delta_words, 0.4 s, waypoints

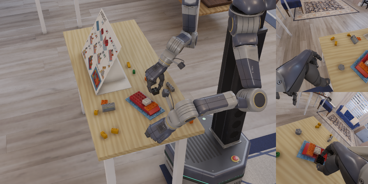R 60 1026 1198, 1 100 1, -90 1 -44, 14, tips 15 26 124, 15 67 125, 7 43 65, -10 41 58, -21 40 52. L 59 999 905, 7 82 56, 89 -31 35, 47, tips 15 -4 124, 15 -89 125, 6 -43 74, -10 -40 66, -21 -39 60. Base. Camera 1111, -1 66 75, 100 2 0

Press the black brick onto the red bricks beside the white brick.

R left 59 down 7 near 7 ccw 13 tipleft 1 close 14t502518495i503483495m500501499r500500500l500501499 L right 0 close 1t499500500i501501500m500500500r500500500l500500499 B500500500
